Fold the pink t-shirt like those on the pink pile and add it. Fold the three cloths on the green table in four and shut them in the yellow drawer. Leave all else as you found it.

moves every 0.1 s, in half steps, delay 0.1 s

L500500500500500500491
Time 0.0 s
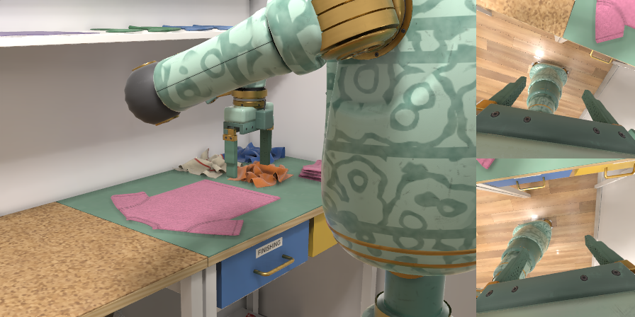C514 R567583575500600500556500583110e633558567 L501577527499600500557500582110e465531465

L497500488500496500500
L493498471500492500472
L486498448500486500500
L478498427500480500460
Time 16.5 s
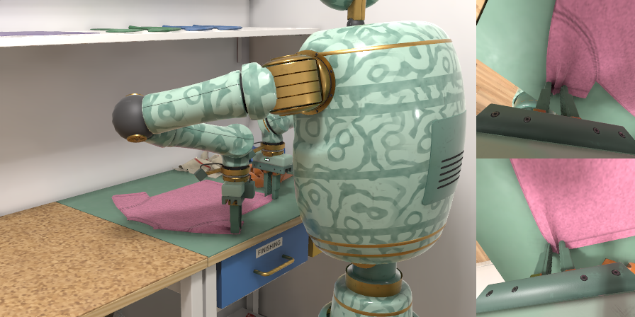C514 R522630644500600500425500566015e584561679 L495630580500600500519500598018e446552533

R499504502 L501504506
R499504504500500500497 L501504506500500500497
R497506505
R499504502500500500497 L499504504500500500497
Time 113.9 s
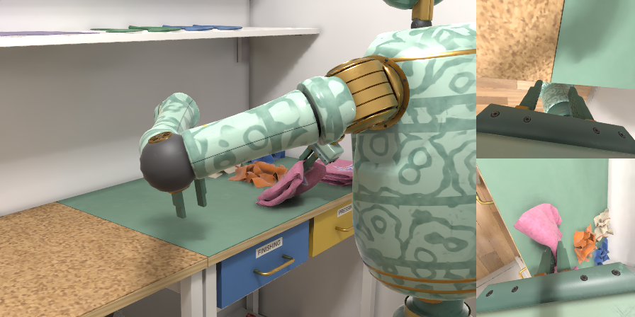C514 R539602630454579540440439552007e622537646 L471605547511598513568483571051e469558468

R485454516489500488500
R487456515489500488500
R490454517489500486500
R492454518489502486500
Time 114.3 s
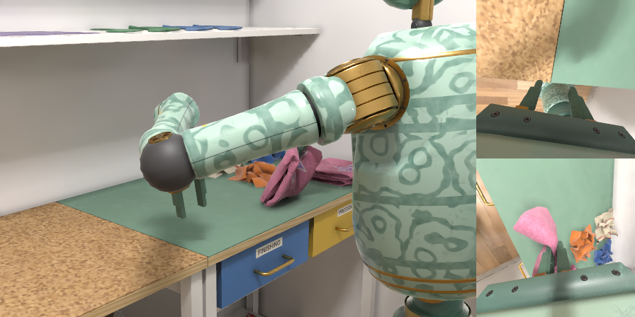C514 R536592633462586533435449557007e621529646 L471605547511598513568483571051e469558468

R494454518489502486500
R496454519489500486500
R499454521489500486500
R499454523489500486500
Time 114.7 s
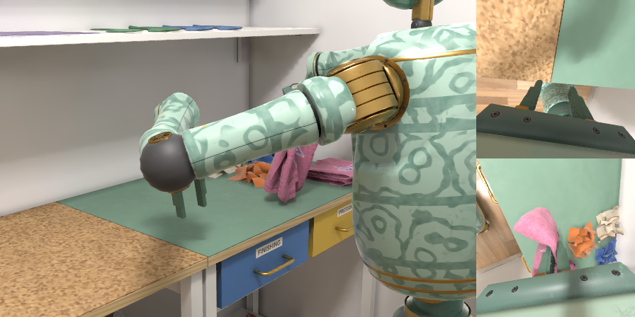C514 R535582638471592525431461561007e619523645 L471605547511598513568483571051e469558468

R501458522489500486495
R502466518491500490500
R503474514494500491500
R503484505
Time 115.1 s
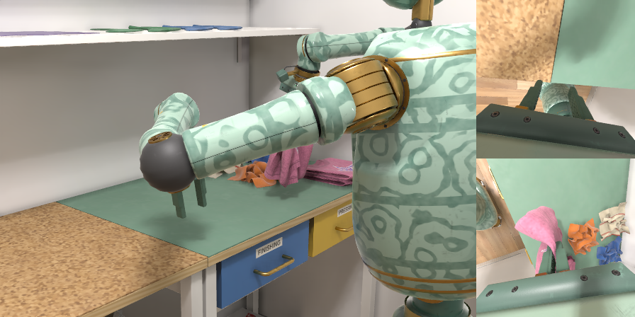C514 R535574642479596519428472563004e618518645 L471605547511598513568483571051e469558468

hold
R502500500
hold
hold
hold
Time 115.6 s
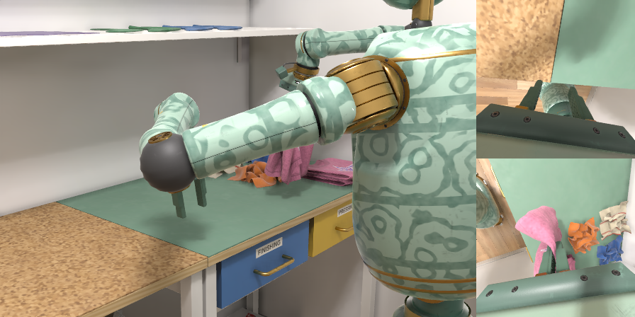C514 R536574642479596519428472563004e618518645 L471605547511598513568483571051e469558468

hold
hold
hold
hold
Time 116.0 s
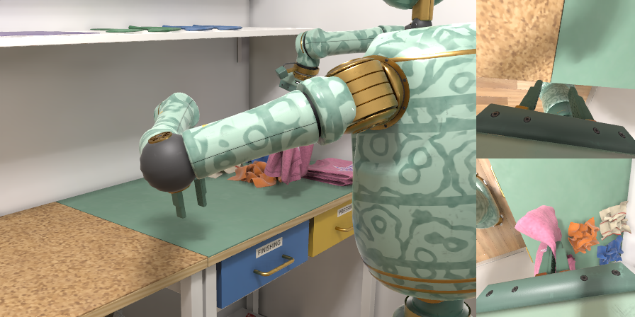C514 R536574642479596519428472563004e618518645 L471605547511598513568483571051e469558468

hold
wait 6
R502496501498506500500e498490499
R503494503496514501500
R504490507495524503500
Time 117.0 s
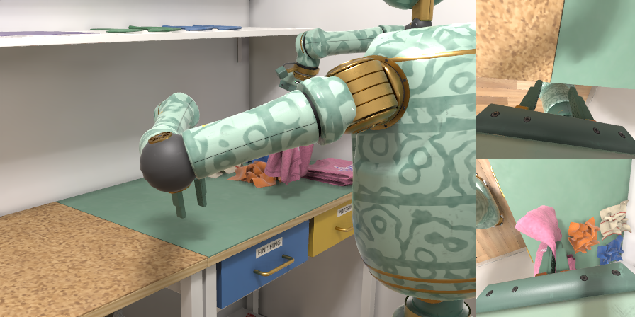C514 R536574642480596519429472564004e618517644 L471605547511598513568483571051e469558468

R507492511493530504500
R507490511493532504500
R507490511493532504500
R507490511493534504500
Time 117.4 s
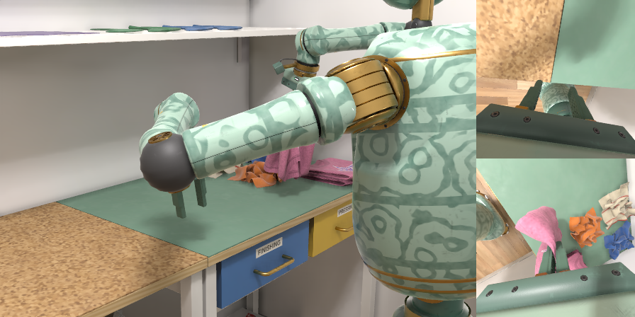C514 R537572645481597518447475581004e619515644 L471605547511598513568483571051e469558468

R507490513493532504500
R507490513493532504500
R507492513493534504500
R507492513493532504500
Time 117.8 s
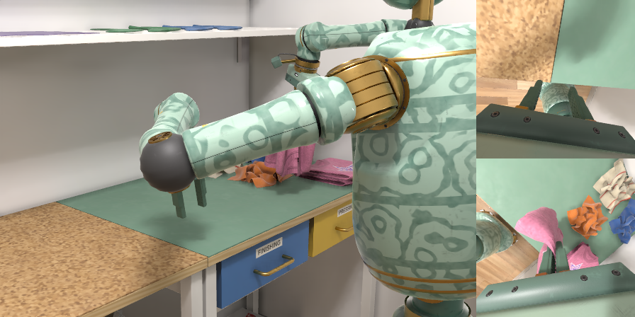C514 R538570648483597517469478593004e620514644 L471605547511598513568483571051e469558468

R507492513493532504500
R507492513493532504500
R507494513493532504500
R507494513493532504500
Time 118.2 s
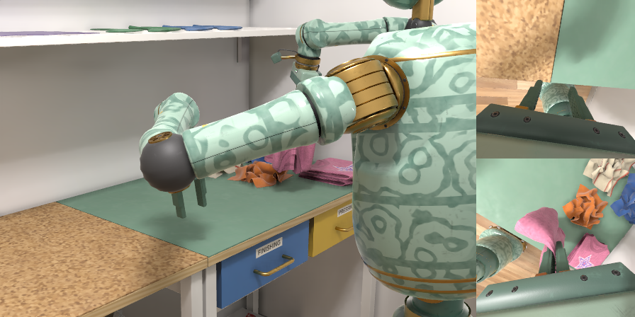C514 R539569651484597515493483598004e620513643 L471605547511598513568483571051e469558468

R508494515493534504500
R508494515493534504500
R510496514493532506500
R510496514493532506500
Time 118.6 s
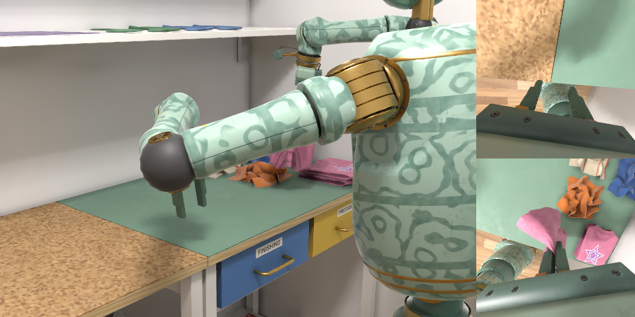C514 R541568654485598514519489598004e622512643 L471605547511598513568483571051e469558468

R508496517495532505500
R508498515495532505500e503490497
R510498514495534505500
R510496516495534503500
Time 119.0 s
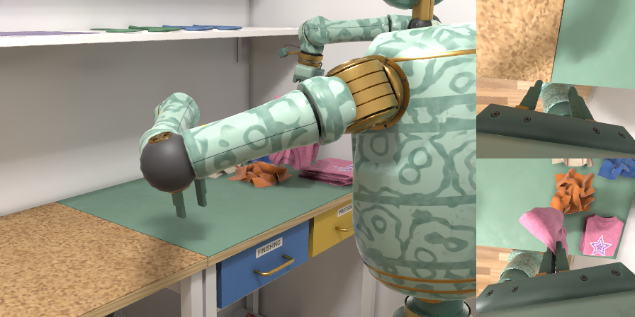C514 R543567657484598513542494591004e623511643 L471605547511598513568483571051e469558468

R510496516495532503500
R508496517495532505500
R508496517495534505500
R510498516495534505500
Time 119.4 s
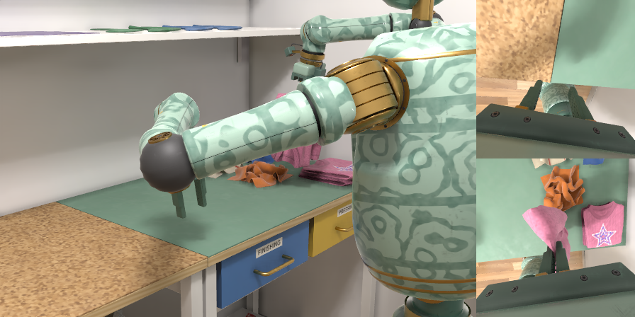C514 R544567661484598513564500577004e624510643 L471605547511598513568483571051e469558468

R510498518495532505500
R511498520495532505500
R510496518495532503500
R510496518495534503500
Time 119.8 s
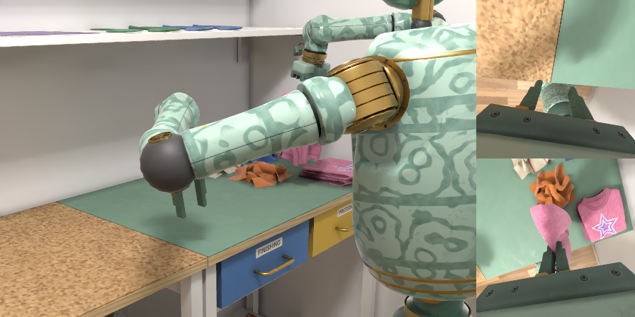C514 R547567665484598513580505559004e626510642 L471605547511598513568483571051e469558468

R509498519497534505500
R511500520497534505500
R511498522495532505500
R509498522496532507500
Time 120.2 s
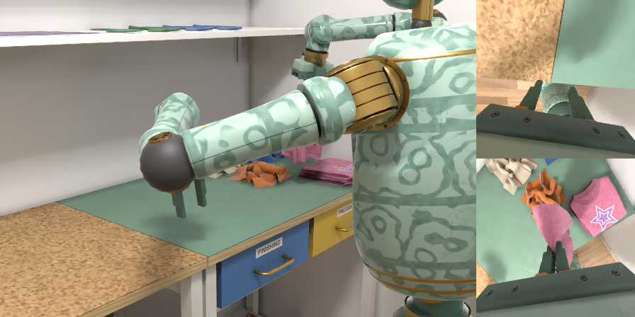C514 R549567670485598514593509537004e627510642 L471605547511598513568483571051e469558468

R510498524496532509500
R512498526496532509500
R512498526496532509500
R511498528496532509500
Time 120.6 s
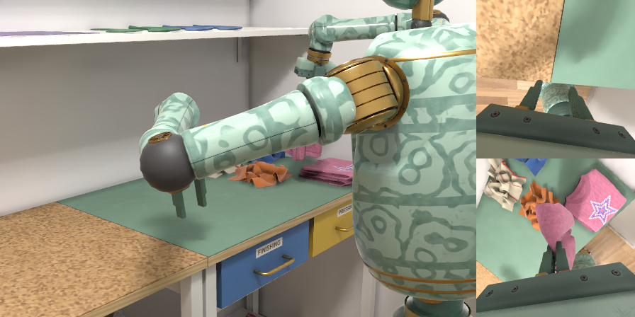C514 R551566675482597514597515516004e628510642 L471605547511598513568483571051e469558468

R509500529496532509500
R511500530498532507500
R511500530498532507500
R510498533496532509500
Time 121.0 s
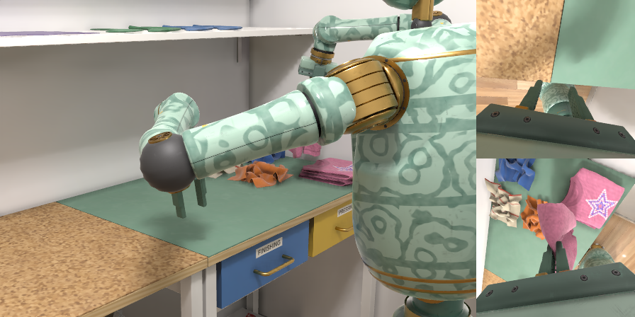C514 R553567682480597516597522489004e629511643 L471605547511598513568483571051e469558468

R510498533496532509500
R512498532496534509500
R510498533498534509500
R510498535498530509500
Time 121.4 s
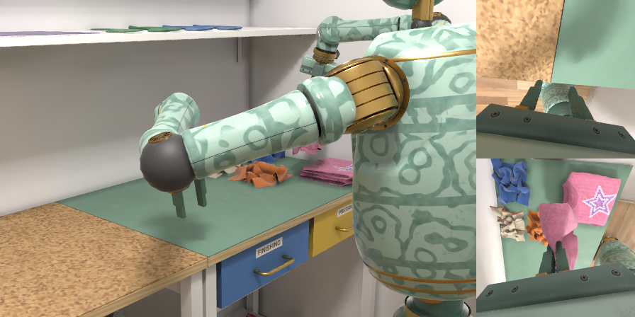C514 R555567688478596518591527467004e630512643 L471605547511598513568483571051e469558468

R511500538498528511500
R511502545500522510500
R510504551503516512500
R509506553505512511500
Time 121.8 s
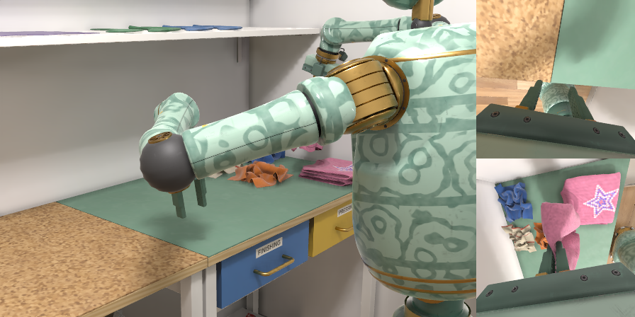C514 R557567699475594522579533448004e629514643 L471605547511598513568483571051e469558468

R509508555505512511500
R507510554505512511500
R506510552504510509500
R504508542502508508500
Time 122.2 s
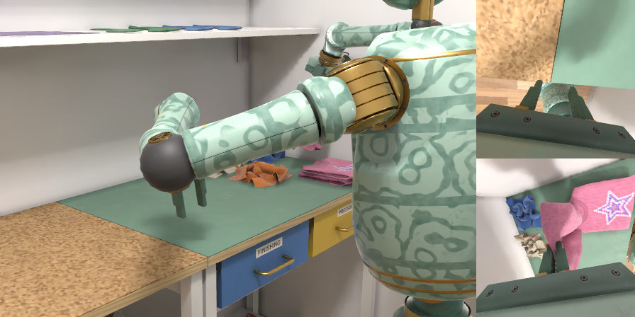C514 R559569709470592526572540443004e627517644 L471605547511598513568483571051e469558468

R503504530501506506500
R501502514503504503500
hold
R502498500
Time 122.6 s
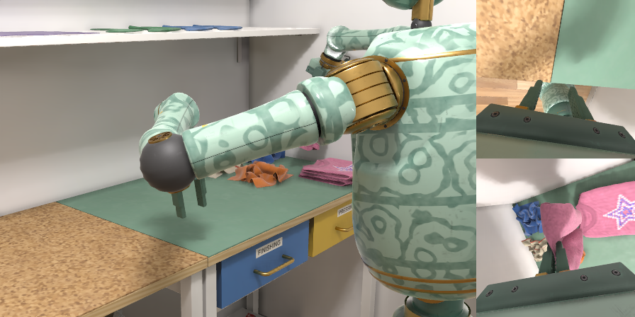C514 R559571716467590529568544441004e623519645 L471605547511598513568483571051e469558468

hold
hold
hold
hold
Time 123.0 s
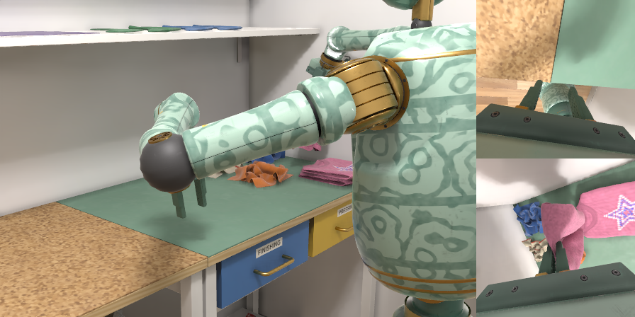C514 R559571716467590529568544441004e624519645 L471605547511598513568483571051e469558468

hold
hold
hold
hold
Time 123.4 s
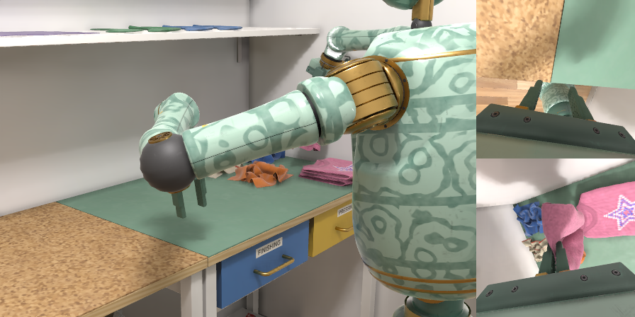C514 R559571716467590529568544441004e624519645 L471605547511598513568483571051e469558468

hold
hold
hold
hold
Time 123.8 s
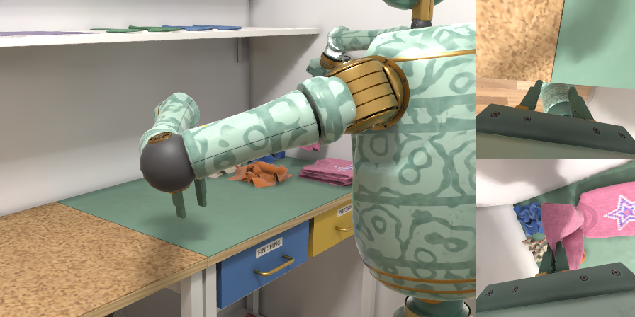C514 R559571716467590529568544441004e624519645 L471605547511598513568483571051e469558468

hold
hold
hold
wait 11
R506496492498500499500 L510496506503500497500
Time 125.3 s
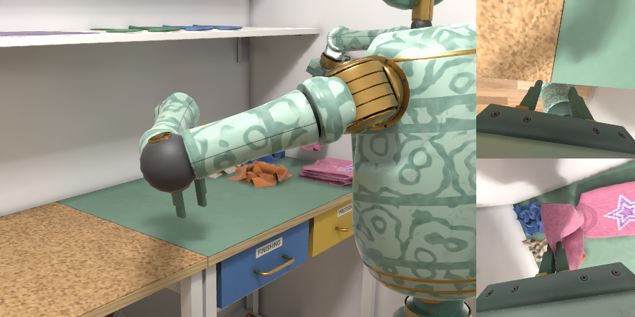C514 R559571716467590529568544441004e624519645 L471605547511598513568483571051e469558468

R510496483493500496500 L520494516509498494500
R519496475489500490500 L533492525516498488500
R523496468489502486500 L540492531519498485500
R525494465489502486500 L541490535519498485500
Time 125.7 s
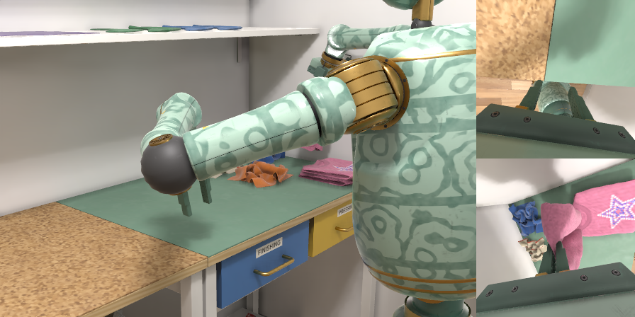C514 R561570713471592525569539439004e625518645 L475604551516597519567475570051e469559468

R525494465489500486500 L543490535519498485500
R527496465487500487500 L543490535521498483500
R525496467487500487500 L543490533521498483500
R525494465486500485500 L543490533521496483500
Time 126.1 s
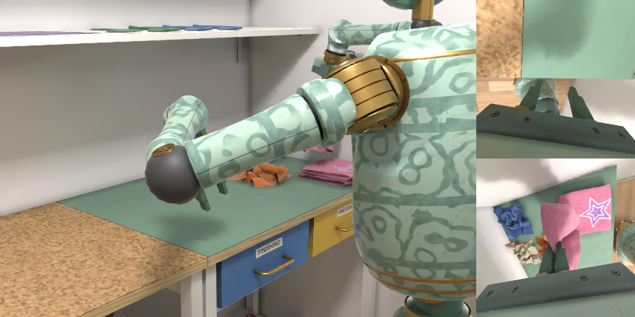C514 R567569706480597517572526436004e627516644 L485603558527590533562457566051e471563468

R525494465486500485500 L543490535521496485500
R525496465488500484500 L543492535521498485500
R525496465489500486500e508502500 L543490535521498483500
R525494465487500487500 L543490535521498483500
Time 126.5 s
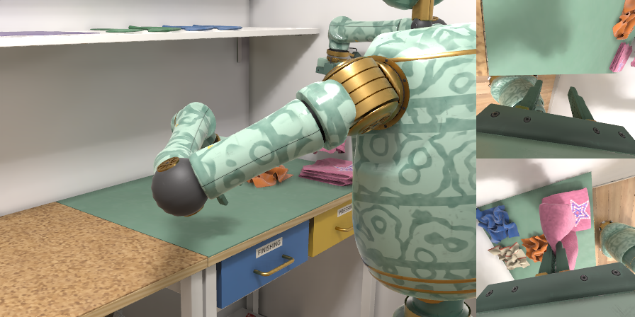C514 R573568698492599507575510434004e629515644 L495601567538579549553439558051e474570469

R527496465486500485500 L543490535521498485500
R525494465486500485500 L543490535519496485500e523538509
R525496465487500487500e506506501 L543490535521496485500
R525496467489500486500 L543492533521498485500
